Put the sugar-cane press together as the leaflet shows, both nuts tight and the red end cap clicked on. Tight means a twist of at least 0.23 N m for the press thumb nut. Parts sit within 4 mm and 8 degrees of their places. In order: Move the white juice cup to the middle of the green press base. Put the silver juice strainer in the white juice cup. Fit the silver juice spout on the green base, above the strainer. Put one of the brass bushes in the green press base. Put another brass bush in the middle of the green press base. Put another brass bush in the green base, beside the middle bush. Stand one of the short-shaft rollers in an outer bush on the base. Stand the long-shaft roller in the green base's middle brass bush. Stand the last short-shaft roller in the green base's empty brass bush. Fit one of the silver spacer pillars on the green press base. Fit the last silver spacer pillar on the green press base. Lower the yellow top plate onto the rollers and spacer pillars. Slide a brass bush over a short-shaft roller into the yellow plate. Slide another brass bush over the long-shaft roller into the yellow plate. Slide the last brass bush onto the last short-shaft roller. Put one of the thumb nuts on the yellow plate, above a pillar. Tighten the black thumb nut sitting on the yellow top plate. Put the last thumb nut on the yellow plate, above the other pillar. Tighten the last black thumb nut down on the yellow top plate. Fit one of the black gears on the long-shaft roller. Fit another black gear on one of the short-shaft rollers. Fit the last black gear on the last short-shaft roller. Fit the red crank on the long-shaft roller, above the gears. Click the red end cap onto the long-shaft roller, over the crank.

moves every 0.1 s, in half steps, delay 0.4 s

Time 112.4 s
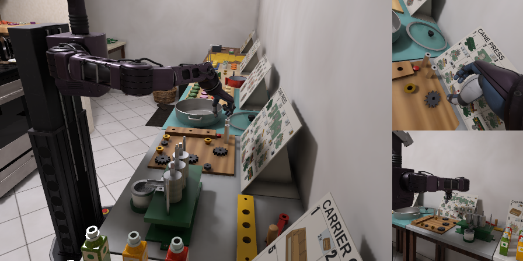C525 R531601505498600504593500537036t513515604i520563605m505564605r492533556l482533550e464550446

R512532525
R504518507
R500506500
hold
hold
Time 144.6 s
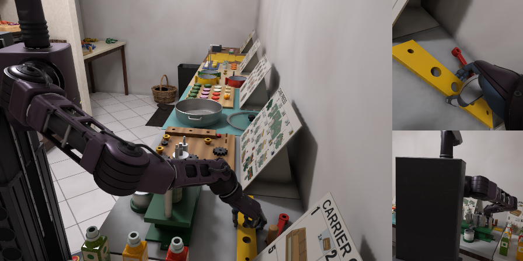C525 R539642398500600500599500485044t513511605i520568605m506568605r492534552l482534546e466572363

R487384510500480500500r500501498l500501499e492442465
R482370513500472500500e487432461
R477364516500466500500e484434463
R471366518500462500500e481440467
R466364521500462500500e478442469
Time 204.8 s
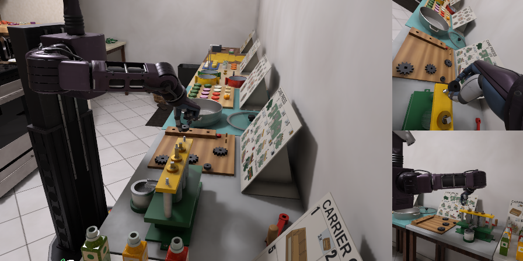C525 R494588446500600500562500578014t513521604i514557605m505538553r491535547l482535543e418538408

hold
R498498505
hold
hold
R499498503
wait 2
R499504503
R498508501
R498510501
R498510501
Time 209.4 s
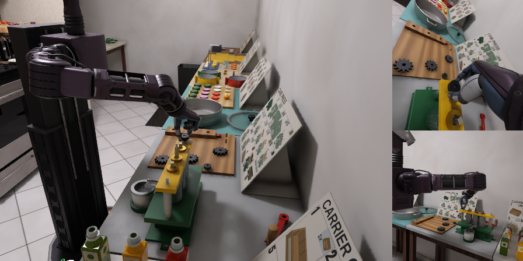C525 R494596446499600500571500571014t513521604i514557605m505538553r491535547l482535543e418541408

R499500503502580499500
R499500503499584498500
R499500503499582498500
R499500503500574500500
R499500503500556500500t501508498i500492498
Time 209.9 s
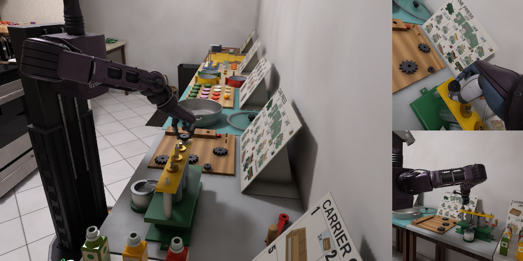C525 R494596446500600500600500505014t513522604i514558605m505538553r491535547l482535543e417530409

R501498502500530500500t500501500i500499500
Rt500498500i500502500
R497502504t500497500i500504500
R495502507500494500500t500492500i500508500m500500501r500500501l500499501
R495502507500482500500t500480500i500522500m500499505r500500503l500499503e490496494
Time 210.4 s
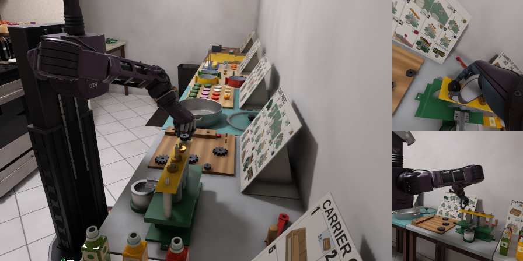C525 R494596446500600500588500453014t513521604i513558605m505538553r491535547l482535543e423531413

R493500504500470500500t501474499i500527498m500498506r500499503e480496488
R492500502500462500500t500478498m500499506r500499505l501498503e472500483
R492500502500456500500i500510498m500500505r500499504l501499504e469502481
R491500500499450498500i499503500r500499504e467500482
R491500500499444498500r500500502
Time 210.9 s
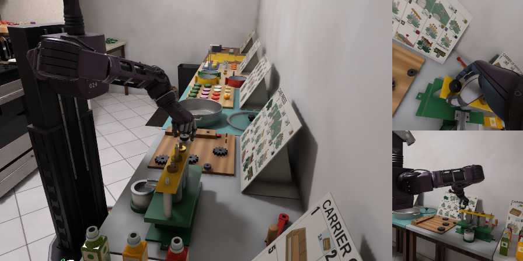C525 R493596446500600500593500462044t513502605i513579605m505536557r491535550l482534545e422531412

R492500498500442500500r500500502l500500501
R493500495501442502500m500500501r500500501
R494500494500440500500
R496500493499442498500
R497502490500444500500
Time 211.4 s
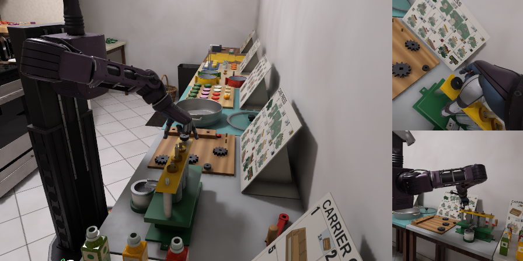C525 R491597446500600500600500507061t513489603i513589604m505536562r491534555l482533549e415531408

R497500490500446500500
R498500492500448500500
R499500494499452498500
R499502494499460498500
R500502488500470500500
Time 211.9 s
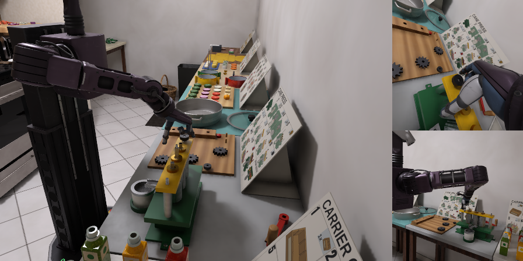C525 R490597443500600500586500551061t513489603i513589604m505536563r492534555l482533550e412533406

R505500472
R503498461498496501500
R488500463e487500493
R473502472i500496501e471494489
R461502488i501494502
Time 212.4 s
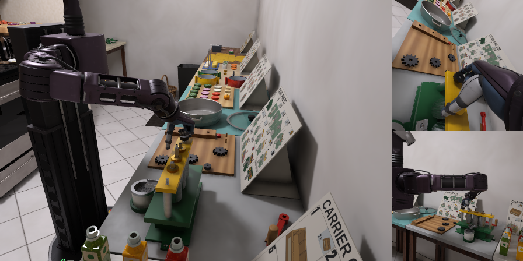C525 R490597440501600501563499578061t513489603i513590603m505536563r492534555l482533550e414542406

R459500509i503494503
R467498530i505495502
R483498544i505499501
R507498544i504504499
R524500535500498500500i503508498
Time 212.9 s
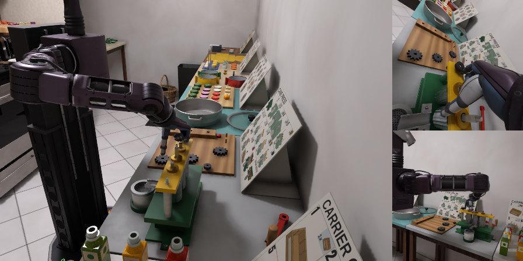C525 R485598432501600500563499577060t513489603i509587604m505536563r492534555l482533550e408542403

R538500518i501512497
R540500498i501512496
R531498478i498508497
R514500467i497501499
R494500464i497496501
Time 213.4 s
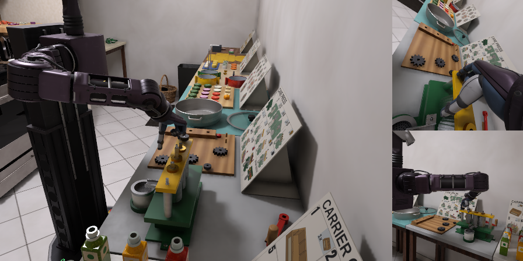C525 R485597440500600500562500578057t513489603i517581606m505536563r492534555l482533550e409541404

R475500473i497491503e474494490
R462500489i497486505e470492487
R460498502i500484505
R473500509i503485505
Ri504491503
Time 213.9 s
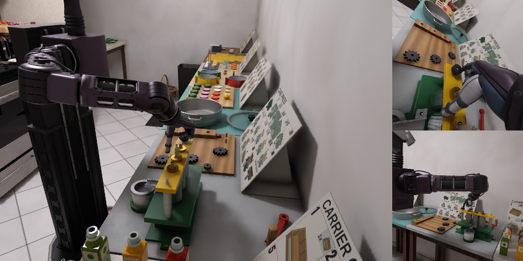C525 R489598433501600500563499578064t513489603i512595600m505536563r492534555l482533550e411542405

Ri501505499
Ri500510498
Ri500510498
Ri500506498
R495498512i500506498
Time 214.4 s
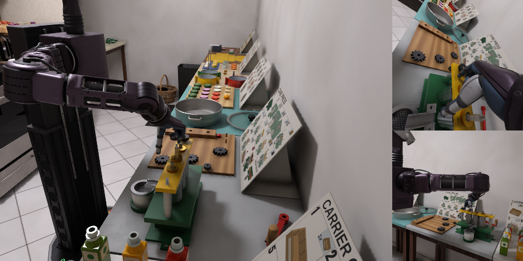C525 R484597433501600500563500578055t513489603i513578606m505536563r492534555l482533550e407542403

R491498528i501506498
R495498540i501508497
R509498541i502510496
R526498534i502514495
R541498516i500516494
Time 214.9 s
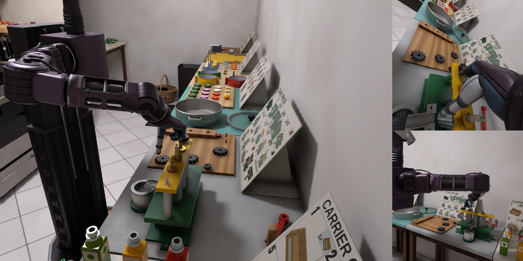C525 R483598434500600500563500578058t513489603i512584605m505536563r492534555l482533550e407542403

R540500494i499514494
R528500473
R507500464i497504498
R489500467i497501499
R472500479i497499500
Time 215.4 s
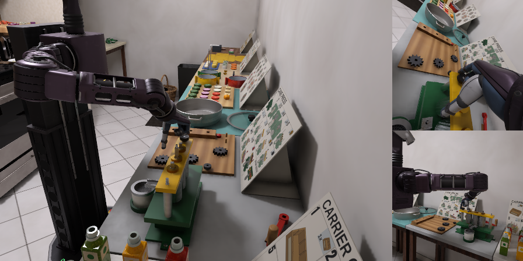C525 R488597441500600500562500579062t513489603i516591603m505536563r492534555l482533550e412541405

R462498494i498494502e465492487
R463498512i501491504
R468498532i504490505
R477500549i505490505
R488500560i506489506
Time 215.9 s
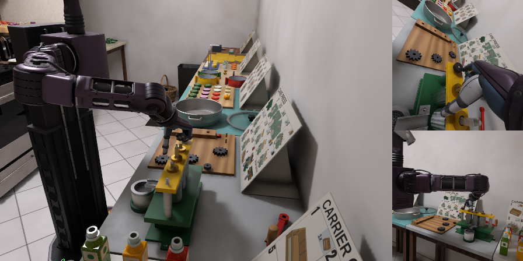C525 R487598433501600500563499578066t513489603i508600598m505536563r492534555l482533550e411543404

R500502557i507490505
R509504545i508491504
R511504519i508489505
R516504479i507489504
R509506463
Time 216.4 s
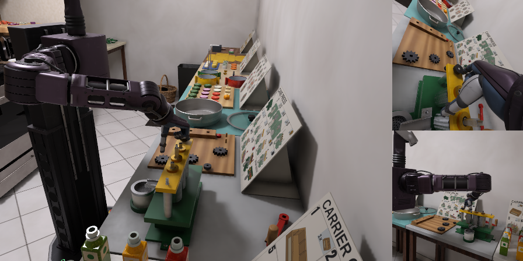C525 R487597435503600501568498573062t513489603i508591602m505536563r492534555l482533550e407541403

R493506458i502491502
R473504469i500487504e474496490
R457502490i500484505
R455500514i501487504
R464500534i503488503
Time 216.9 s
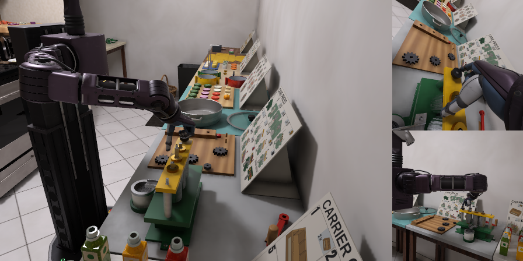C525 R490597436501600501563499578064t513489603i518594602m505536563r492534555l482533550e413543406

R485498543i503492502
R511498540i499506499
R529500527i498511497
R535500510i498510497
R534498499i496511496
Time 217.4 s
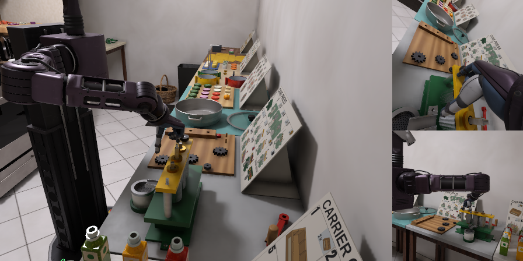C525 R482597437501600500563499578055t513489603i515577607m505536563r492534555l482533550e406542403

Ri494509496
R510500494i493506497
Ri495504498
hold
R502500499i497500499
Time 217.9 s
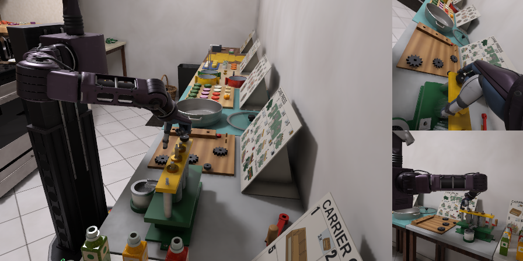C525 R488597441500600500562500579061t513489603i516588604m505536563r492534555l482533550e413542405

R503500496i499498500
R503500494i501497501
R504498491i502498501
R504498491i502497502
R502498492i502497502
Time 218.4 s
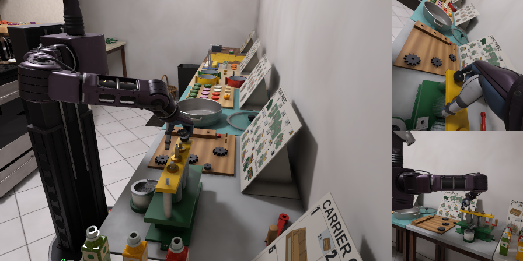C525 R489598440500600500562500578062t513489603i510592602m505536563r492534555l482533550e413542406

R500500491
R497500490i501495502
R494500490i500494502
R491500489i500493502
R490500490
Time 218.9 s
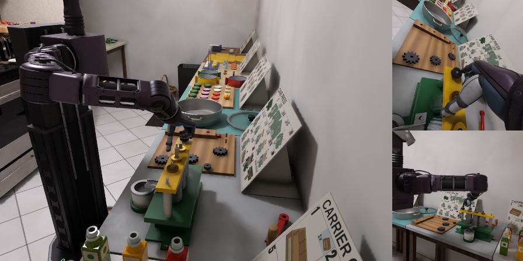C525 R491597437501600500562499578063t513489603i513593602m505536563r492534555l482533550e414543406

R489500492i501493502e489492497
R486500496i502494502e494494497
R486500499
R484500500
R485500502i503496501
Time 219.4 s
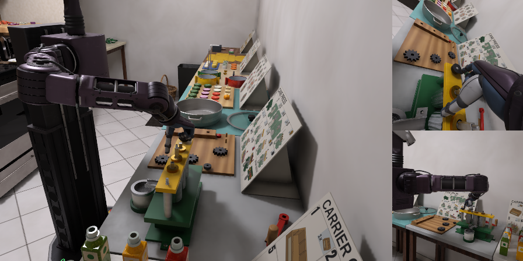C525 R490597434501600500563499578061t513489603i512590603m505536563r492534555l482533550e412543405

R484498504i503496501
R486498508i503496501
R487498510i503497501
R487498510i503498501
R487500510i501500501
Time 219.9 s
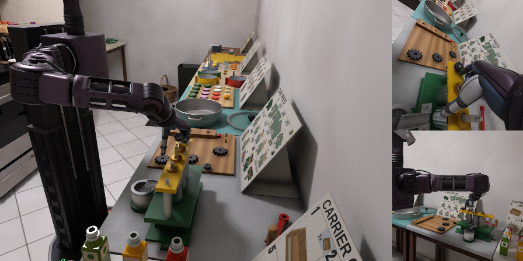C525 R486598432501600500563499578058t513489603i512582605m505536563r492534555l482533550e409542404

R492500509i498507499
R493500513i498508498
R493498513i498507498
R497498515i500507498
R498498517i500508497
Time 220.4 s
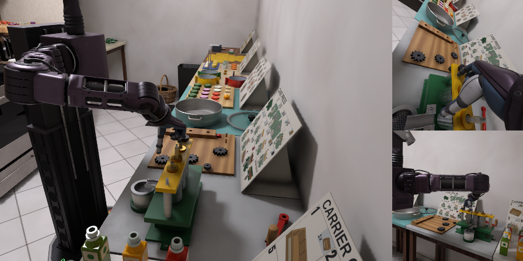C525 R484598434501600500563500578057t513489603i515581606m505536563r492534555l482533550e407542403

R501498518i501510497
R504498519i501512496
R506498519i501514495
R509500516i500515494
R511500512i498513494
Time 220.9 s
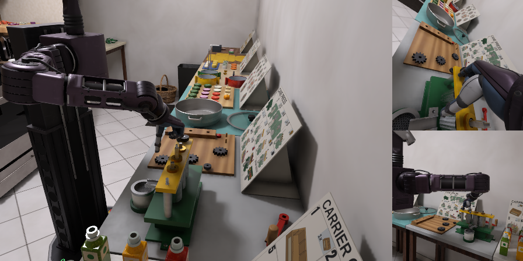C525 R482598436500600500563500578057t513489603i512582606m505536563r492534555l482533550e406542403

R512498509
R511498508i497507496
R513498507i497506497
R512500505i496504497
R513500502i497502498
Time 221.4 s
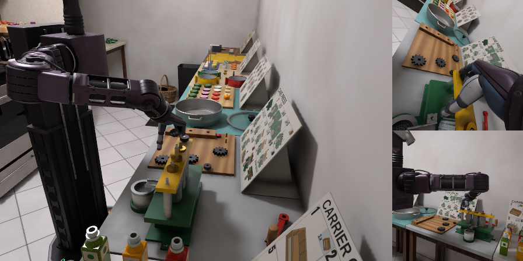C525 R484598440500600500562500578062t513489603i515592603m505536563r492534555l482533550e409542404

R513500502i500496502
R510498501i501494503
R509498500
R510498497i501495502
R508500493
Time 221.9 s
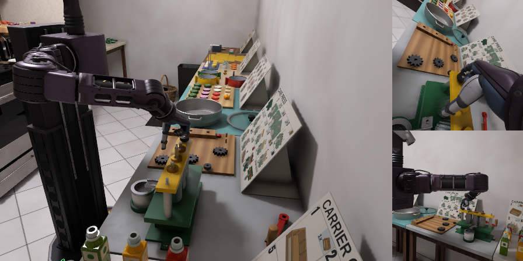C525 R487598440500600500562500578064t513489603i511595601m505536563r492534555l482533550e412542405

R507500492i499496501
R504500491
R503500489i499495502
R501500490
R499500489e500494500
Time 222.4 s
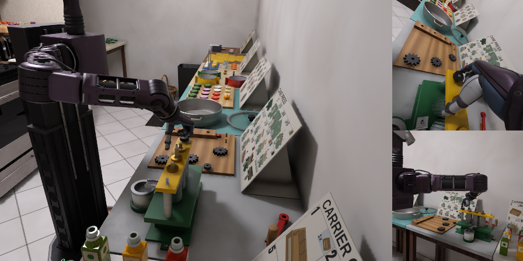C525 R490597439500600500562500578062t513489603i513591603m505536563r492534555l482533550e413543406

R498500488i500493502
R496500489i500493502
R492500491i500493502
R489500492i501494502
R488500495
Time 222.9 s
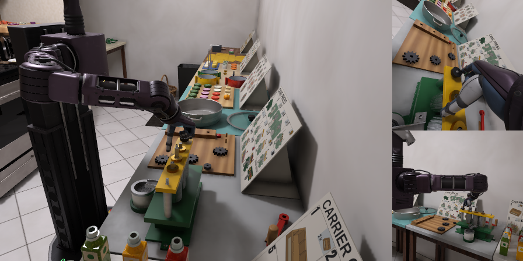C525 R490597436501600500562499578062t513489603i512592603m505536563r492534555l482533550e413543406

R486500496
R487500498i502495501
R487498501i503495501
R485498502i503496501
R486498503i503496501
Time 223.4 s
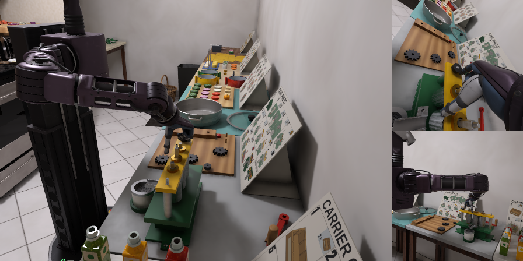C525 R489598433501600500563499578060t513489603i511587604m505536563r492534555l482533550e412542405

R485498506i502497501
R488498507i500503500
R491498508i499507499
R491500508i499508498
R491498512i500508498
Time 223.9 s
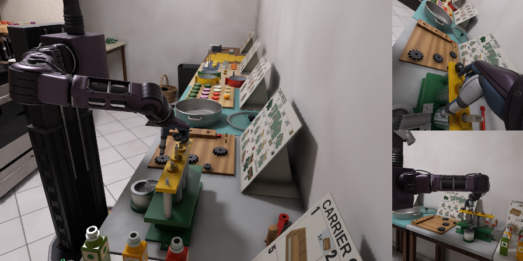C525 R486598433500600500563500578057t513489603i514581605m505536563r492534555l482533550e409543404

R491498517i500508497
R494498517i501508497
R498498513i501509497
Ri502510496
Ri502511496
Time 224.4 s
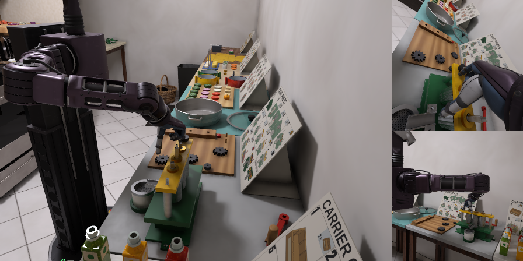C525 R483598434500600500563500578059t513489603i512584605m505536563r492534555l482533550e406542403

Ri502512495
Ri502512496
R500492509i502510497
R502484508i502509498
R506478510i501507498
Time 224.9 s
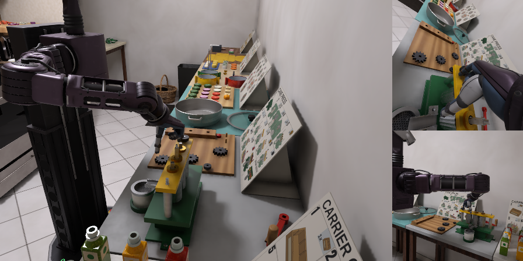C525 R482598435500600500563500578058t513489603i512584604m505536563r492534555l482533550e406542403

R513474515i500506498
R527478528i499506498
R545486543i498507498e548488519
R550496548i498501500e552490523
R543500540i499500501
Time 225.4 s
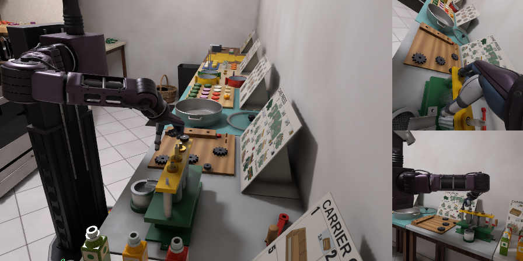C525 R483595436500600500563500578058t513489603i515583605m505536563r492534555l482533550e406541403

R526500526
R510498513
hold
hold
hold
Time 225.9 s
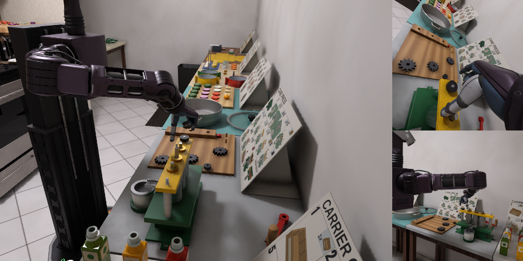C525 R494593446500600500562500578061t513489603i513590604m505536563r492534555l482533550e418539408

hold
Ri502500500m500501509
Ri505500500m499512529
Ri506501500m499531539
Ri505502500m500549532
Ri503503499m501538514
Rm501523501
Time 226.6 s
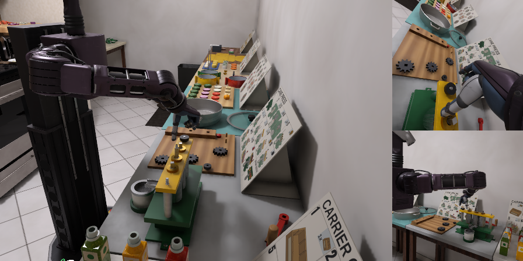C525 R494593446500600500563500578060t513489603i515587605m505537574r492534555l482533550e418539408

Rm501510499
hold
R499500503t500512501i500491501m500490500
R498506505t500518501i500485501m500487500
R498512505t500516501i500486501m500488500
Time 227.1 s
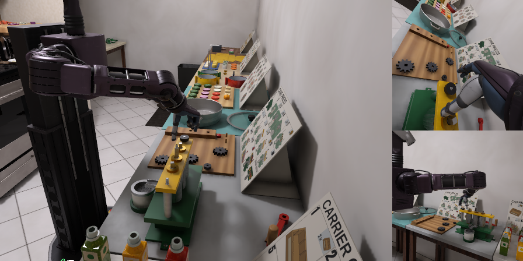C525 R494593446500600500563500578081t513489603i520589604m505585605r492534555l482533550e418539408

R498514505t500514500i500488500m500488500
R499514503t500512500i500488500m500488500
R499512503t500505500i500490500m500489500
R499510503t500503500i500495500m500495500
Rt500500501i500499500m500499500
